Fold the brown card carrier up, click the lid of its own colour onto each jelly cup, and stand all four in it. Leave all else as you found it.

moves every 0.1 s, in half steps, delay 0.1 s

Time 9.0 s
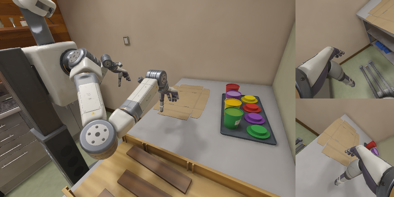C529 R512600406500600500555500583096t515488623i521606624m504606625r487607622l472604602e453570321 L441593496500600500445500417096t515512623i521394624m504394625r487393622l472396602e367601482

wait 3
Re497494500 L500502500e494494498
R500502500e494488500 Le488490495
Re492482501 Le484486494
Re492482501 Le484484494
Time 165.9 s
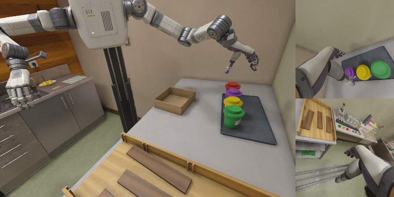C529 R364558379500600499537500407091t515494625i521600626m504599626r487600622l472599605e294480451 L599559399511599512403508523096t515510624i521396625m504396625r487395622l472398604e560525482

L481490476523532483500
R500500500 L481492476523532483500
L481492476523532483500
L478494476523532483500
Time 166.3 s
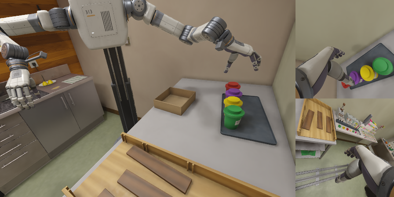C529 R364558379500600499537499407091t515494625i521600626m504599626r487600622l472599605e294480451 L596557395526594523412513545096t515510624i521396625m504396625r487395622l472398604e561523478

L477496475523530483500
L477500475523530483500
L477506475523530483500
L476512476523532483500
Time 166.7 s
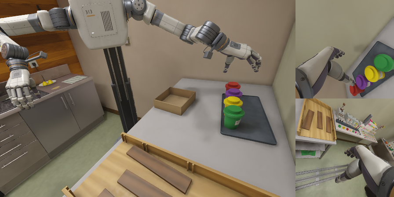C529 R364558379500600499537500407091t515494625i521600626m504599626r487600622l472599605e294480451 L592557391542585530425515564096t515510624i521396625m504396625r487395622l472398604e561522475

L476520476523532483500
L477532478523532483500
L477550478523532483500
L479576479523530483500
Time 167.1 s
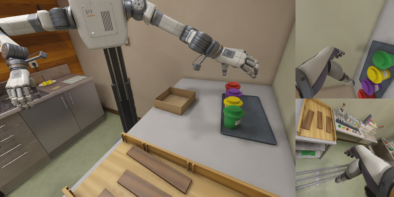C529 R364558379500600499537500407091t515494625i521600626m504599626r487600622l472599605e294480451 L588564386561573532444511582096t515510624i521396625m504396625r487395622l472398604e560524473

L477600480523530483500
L479618482523530483500
L477620483523532483500
L477614483522530484500e467534480
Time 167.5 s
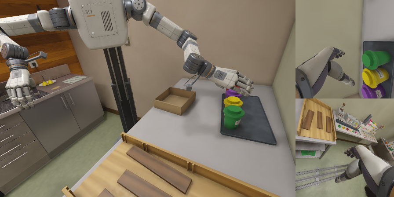C529 R364558379500600499537500407091t515494625i521600626m504599626r487600622l472599605e294480451 L585583383573562529460504592096t515510624i521396625m504396625r487395622l472398604e554531470

L479598487517526486500e471528478
L487564491511516491500
L494532498505508497500
hold
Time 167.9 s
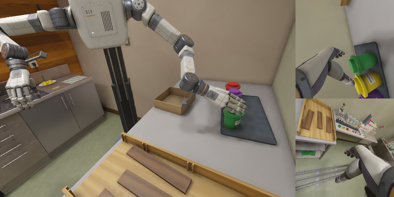C529 R364558379500600499537500407091t515494625i521600626m504599626r487600622l472599605e294480451 L582596380580554525472498596096t515510624i521396625m504396625r487395622l472398604e550535467

hold
L502500501500500500500
hold
hold
L509526502
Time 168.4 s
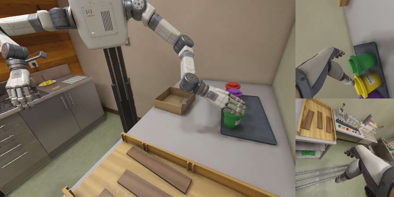C529 R364558379500600499537499407091t515494625i521600626m504599626r487600622l472599605e294480451 L582596381580554525472497596096t515510624i521396625m504396625r487395622l472398604e550535467

L517552504
L522570508
L522566505
L520556507
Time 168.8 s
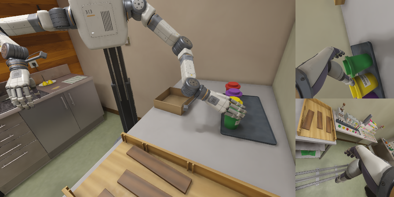C529 R364558379500600499537499407091t515494625i521600626m504599626r487600622l472599605e294480451 L586606382580554525472497596096t515510624i521396625m504396625r487395622l472398604e546538465

L519542506
L512524505
hold
hold
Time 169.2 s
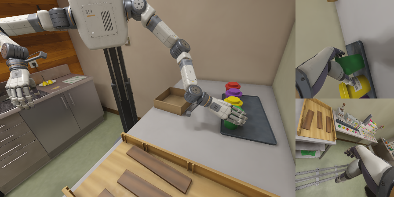C529 R364558379500600499537499407091t515494625i521600626m504599626r487600622l472599605e294480451 L589613383580554525472497596096t515510624i521396625m504396625r487395622l472398604e543540464

hold
Lt502489501i500502500m500514500
Lt503486502i501510503m500516501
Lt503485501i500511503m500515500
Lt502487500i500509502m500512500
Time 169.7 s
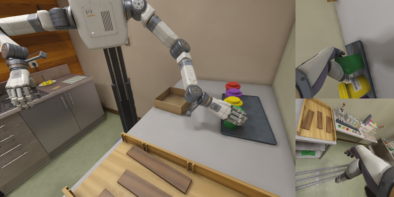C529 R364558379500600499537499407091t515494625i521600626m504599626r487600622l472599605e294480451 L589613383580554525472497596078t517498625i522402627m504410626r487395622l472398604e544540464

Lt501491499i500501500m500513499
Lt501490498m500515497
Lt501485497i500501500
Lt501481497
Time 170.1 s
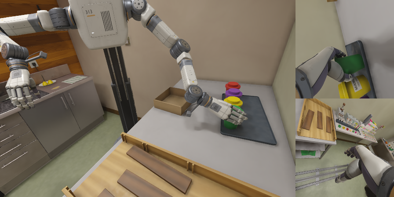C529 R364558379500600499537500407091t515494625i521600626m504599626r487600622l472599605e294480451 L589613383580554525472497596068t519494624i522406627m504415626r487395622l472398604e544540464

Lt500479497
Li500502500m500514498
Lt499483498m501516498
hold
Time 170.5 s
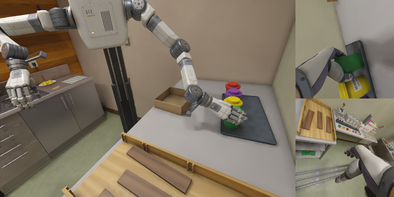C529 R364558379500600499537499407091t515494625i521600626m504599626r487600622l472599605e294480451 L589613383580554525472497596064t521490623i521410628m503412626r487395622l472398604e544540464

hold
L499482502
L499460502
L498426506
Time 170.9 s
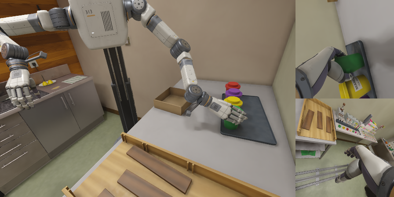C529 R364558379500600499537500407091t515494625i521600626m504599626r487600622l472599605e294480451 L588610383580554525472497596064t522490623i521410628m504412626r487395622l472398604e545539465

L495400512498502499500
L491384519501504498500e561444545
L485382527501506498500
L473404550500506500500
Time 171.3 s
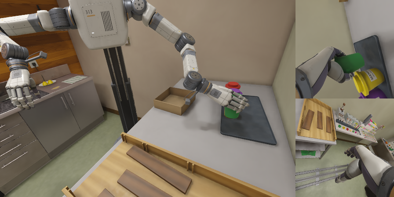C529 R364558379500600499537500407091t515494625i521600626m504599626r487600622l472599605e294480451 L587590386581554523474497597064t522490623i521410628m504412626r487395622l472398604e556530473

L459430575500508500500
L449464599500508500500
L445484606500508500500
L442498611500508500500
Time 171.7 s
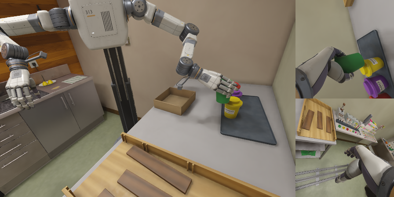C529 R364558379500600499537499407091t515494625i521600626m504599626r487600622l472599605e294480451 L578581402582554518480498598064t522490623i521410628m504412626r487395622l472398604e564519486

L440500609501510498500
L440500609501510498500e521442537
L443500609500508500500
L443500609500508500500
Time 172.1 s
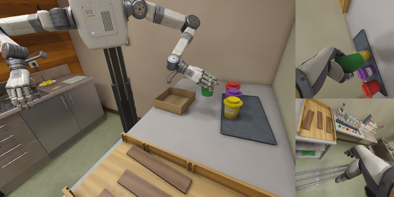C529 R364558379500600499537499407091t515494625i521600626m504599626r487600622l472599605e294480451 L567581422584554512487498599064t522490623i521410628m504412626r487395622l472398604e568508494

L442500611500508500500
L442500611501510498500
L443502609500510500500
L444514605502508501500
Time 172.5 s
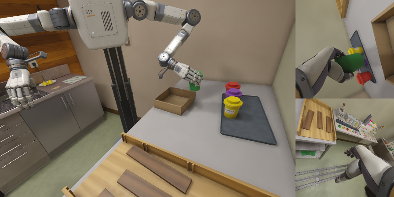C529 R364558379500600499537499407091t515494625i521600626m504599626r487600622l472599605e294480451 L556581443584554506494498600064t522490623i521410628m504412626r487395622l472398604e569502499

L450530594500508500500
L464556566501506498500
L481574537501504498500
L494560513
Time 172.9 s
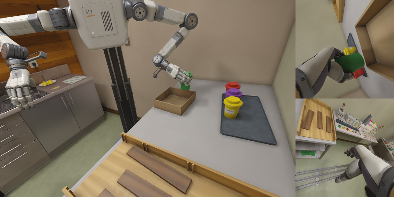C529 R364558379500600499537499407091t515494625i521600626m504599626r487600622l472599605e294480451 L549591457585553503498498600064t522490623i521410628m504412626r487395622l472398604e565509506

L497530503
L498506499
hold
hold
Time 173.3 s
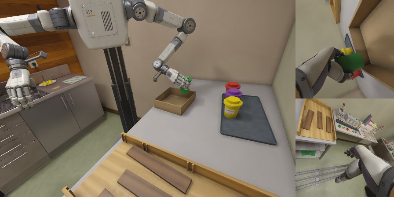C529 R364558379500600499537500407091t515494625i521600626m504599626r487600622l472599605e294480451 L549595458584553503498497600064t522490623i521410628m504412626r487395622l472398604e564512507

hold
hold
L503528500
L504558501
L506576502
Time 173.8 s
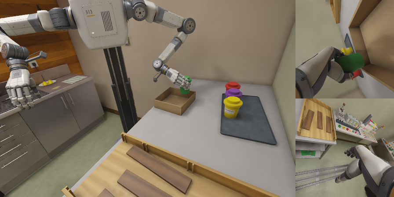C529 R364558379500600499537500407091t515494625i521600626m504599626r487600622l472599605e294480451 L549598457584553503498497600064t522490623i521410628m504412626r487395622l472398604e562515507

L506572502
L506554502
L504534501
L503520500
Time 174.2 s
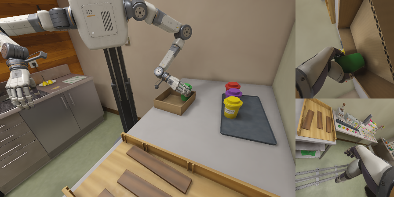C529 R364558379500600499537500407091t515494625i521600626m504599626r487600622l472599605e294480451 L551610458585553503498497600064t522490623i521410628m504412626r487395622l472398604e558522509

L503516500
L502510501
L500504500
hold
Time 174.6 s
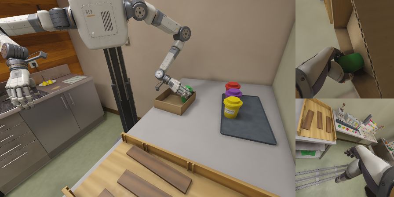C529 R364558379500600499537499407091t515494625i521600626m504599626r487600622l472599605e294480451 L551613458585553503498497600064t521490623i521410628m504412626r487395622l472398604e557523509

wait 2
Lt499492499i500502500m500509499
Lt501500500i500501500m500501500l500499500
Lt500502500i500497500m500498500r500498500l500498499
Lt500504500m500496500l500497498
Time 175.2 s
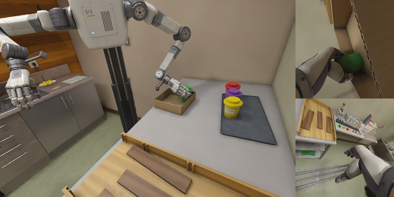C529 R364558379500600499537500407091t515494625i521600626m504599626r487600622l472599605e294480451 L551613458584553503498497600067t521491623i521409628m503410626r487395622l472397603e557523509

Lt499515500i500492499m500491500
Lt497517501i500491498m501488499
Lt496512500i500491497m501492499
Lt495506499m500498499
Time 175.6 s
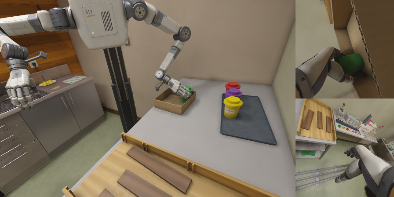C529 R364558379500600499537500407091t515494625i521600626m504599626r487600622l472599605e294480451 L551613458584553503498497600092t519506625i521400626m504398625r487393622l472397603e557523509

Lt495503499i500498499m500501500l499500500
Lt495502499i500499499r500502500l500502501
Lt496502500r500505500
Lr500505500
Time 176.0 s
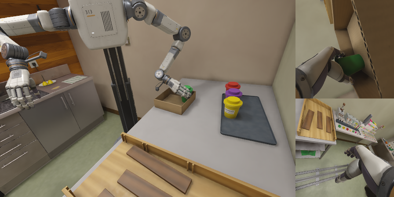C529 R364558379500600499537499407091t515494625i521600626m504599626r487600622l472599605e294480451 L551613458584553503498497600091t515507624i521403627m504399625r487396622l473401605e557523509

hold
L500496500t499505498i500493498m500496500r500497500l499495498
L492472501t499506498r500497500e515482492
L482442500t499506498
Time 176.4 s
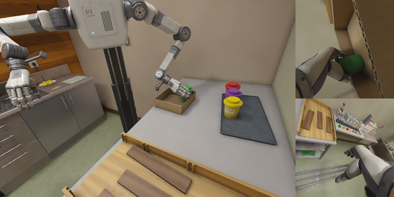C529 R364558379500600499537499407091t515494625i521600626m504599626r487600622l472599605e294480451 L551612458584553503498497600096t514510623i521399626m504396625r487396622l472398604e558522508

L479420497t500502499
L484412494t501499501
L507414477t502498501
L532424456500498500500
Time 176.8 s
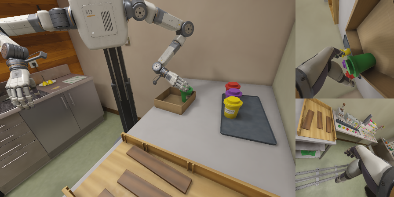C529 R364558379500600499537499407091t515494625i521600626m504599626r487600622l472599605e294480451 L549594455584554503498497600096t515511623i521397625m504396625r487396622l472397603e563513506

L559452429500496500500
L572482414500496500500
L579498405500496500500
L581500406500496500500
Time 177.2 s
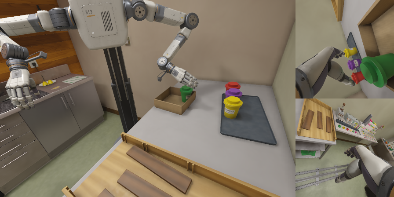C529 R364558379500600499537500407091t515494625i521600626m504599626r487600622l472599605e294480451 L562590439584554506495497600096t515511623i521397625m504396625r487396622l472397603e568506500

L580500408500496500500
L580500408500496500500
L578500406500496500500
L579500405499496502500
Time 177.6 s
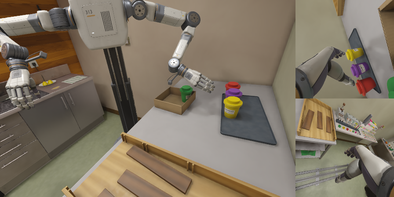C529 R364558379500600499537499407091t515494625i521600626m504599626r487600622l472599605e294480451 L576590423584554508492497600096t515511623i521397625m504396625r487396622l472397603e568507496

L579500405499496502500
L576504412500496500500
L560522428498496499500e483546464
L542544449
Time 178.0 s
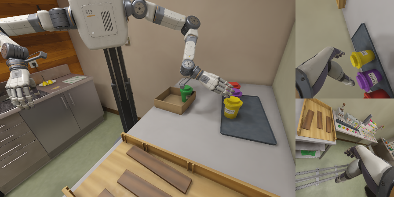C529 R364558379500600499537500407091t515494625i521600626m504599626r487600622l472599605e294480451 L590591406584554511489497599096t515511624i521397625m504396625r487396622l472397603e566514490

L521542473
L509522489
L501506498
hold
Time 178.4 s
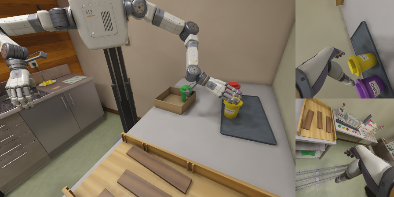C529 R364558379500600499537500407091t515494625i521600626m504599626r487600622l472599605e294480451 L593596402584554511489497599096t515511624i521397625m504396625r487396622l472397603e563519487

hold
hold
hold
L509526502
L517552504
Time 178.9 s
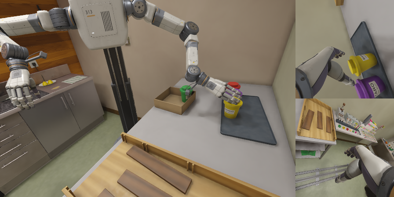C529 R364558379500600499537499407091t515494625i521600626m504599626r487600622l472599605e294480451 L593597403584554511489498599096t515511624i521397625m504396625r487396622l472397603e563520487

L522570505
L524566502
L521556503
L520542501
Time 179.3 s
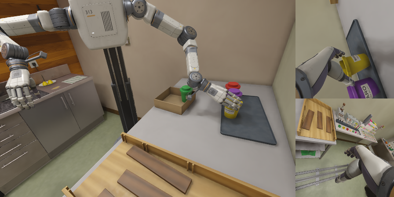C529 R364558379500600499537499407091t515494625i521600626m504599626r487600622l472599605e294480451 L597609403584554511489497599096t515511624i521397625m504396625r487396622l472397603e558528485

L511524502
hold
hold
hold
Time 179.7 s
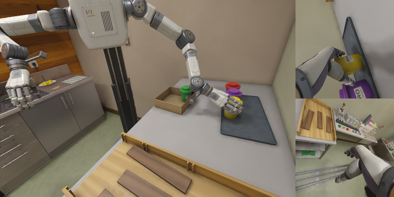C529 R364558379500600499537499407091t515494625i521600626m504599626r487600622l472599605e294480451 L599613404584554511489497599096t515511624i521397625m504396625r487396622l472397603e557530484

Lt503486501i501497499m500514500
Lt503484502i501505502m500516501
Lt503483500m500515500
Lt502488500i500506502m500513500
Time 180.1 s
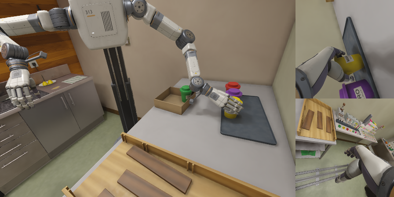C529 R364558379500600499537499407091t515494625i521600626m504599626r487600622l472599605e294480451 L599613404584554511489497599074t518495625i522401626m504410626r487396622l472397603e557530484

Li500505501m500513499
Lt501491499i500503500m500515498
Lt501486498i500497499m500515497
Lt501481497m500515497
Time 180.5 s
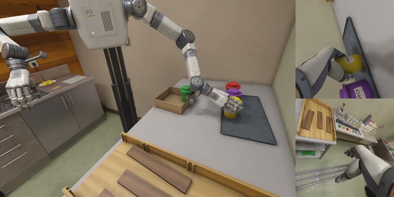C529 R364558379500600499537499407091t515494625i521600626m504599626r487600622l472599605e294480451 L599613404584554511489497599066t520493624i522408628m503415626r487396622l472397603e557530484

Lt501476496
Lt500473496i500494499
Lt499471496
hold
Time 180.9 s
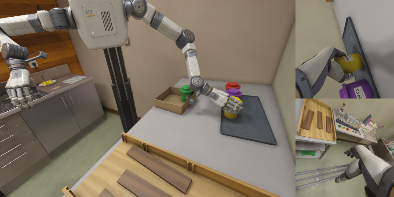C529 R364558379500600499537499407091t515494625i521600626m504599626r487600622l472599605e294480451 L599613404584554511489497599066t520488624i522402627m502411626r487396622l472397603e557530484

hold
hold
L501500498
L503500497
hold
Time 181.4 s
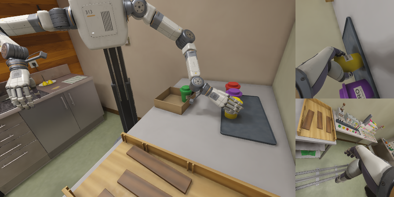C529 R364558379500600499537499407091t515494625i521600626m504599626r487600622l472599605e294480451 L599613404584554511489497599066t520486624i522401626m502409626r487396622l472397603e557530484

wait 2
Lt499508499i500498499m502514498
Lt499509500i500505501m502515499
Lt499508499i500507501
L500500500t499500500i500508501m501509498
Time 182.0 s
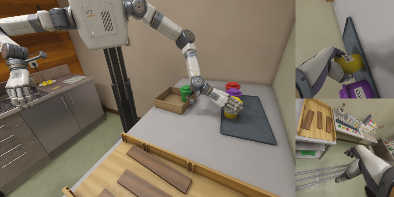C529 R364558379500600499537500407091t515494625i521600626m504599626r487600622l472599605e294480451 L599613403584554511489497599072t519497624i522403627m504417626r487396622l472397603e557530484

Lt499494500i500506500m501508498
Li500506500m501509498
Li499506500m500509498
hold
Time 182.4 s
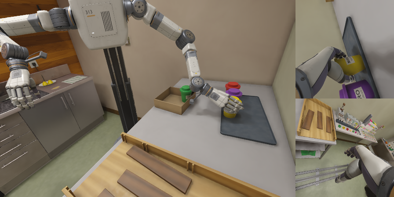C529 R364558379500600499537499407091t515494625i521600626m504599626r487600622l472599605e294480451 L599613403584554511489497599067t519498624i522412627m505419625r487396622l472397603e557530484

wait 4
L499500502
hold
hold
hold
Lt499485501i500504499m499502500
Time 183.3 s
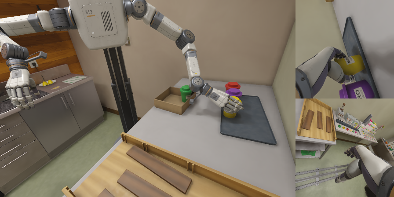C529 R364558379500600499537499407091t515494625i521600626m504599626r487600622l472599605e294480451 L599613403584554511489497599066t519498624i521415627m505419625r487396622l472397603e557530484

Lt499484501m498502500
Li500504499m498504500
L500498500i501507499m499509499
Li501508499m500513498
